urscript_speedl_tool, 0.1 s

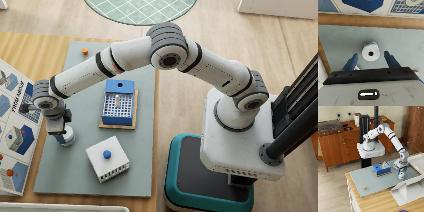R -273 923 454, 0 100 0, -11 0 99, 80. Base. Camera 1816, 6 85 52, 100 -7 0

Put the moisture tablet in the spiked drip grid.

speedl(in_tool([0.003, -0.003, 0.094, 0.00, 0.00, 0.00]), a=5)
rq_move(70)
set_base([0.000, 0.000, 0.00])
